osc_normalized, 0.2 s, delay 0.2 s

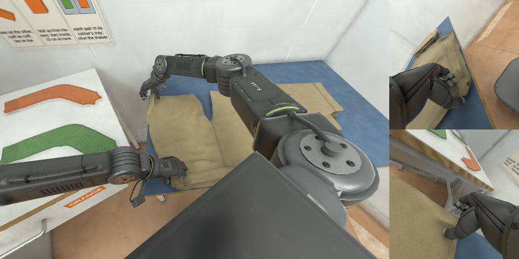R 669 -206 20, 1 0 -100, 64 77 0, 45, tips 12 11 104, 18 68 105, 3 68 105, -11 68 102, -23 70 92. L 279 -88 21, 0 -2 -100, 28 96 -2, 36, tips 12 -15 104, 18 -63 105, 3 -63 105, -10 -64 102, -23 -66 92. Base. Head -37 54. Camera 112 -45 528, 46 -35 -81, -60 -80 0

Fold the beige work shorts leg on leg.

[0.000, 0.000, 0.000, 0.000, 0.000, 0.000, -0.11, 0.000, 0.000, 0.000, 0.000, 0.000, 0.000, 0.000, 0.000, 0.000, 0.000, 0.000, 0.000, 0.000, 0.000, 0.000, -0.002, -0.005, -0.008, 0.000, 0.000, 0.000, 0.11, 0.000, 0.000, 0.000, 0.000, 0.000, 0.000, 0.000, 0.000, 0.000, 0.000, 0.000, 0.000, 0.000, 0.000, 0.000, 0.000, 0.000, 0.000, 0.000, 0.000]
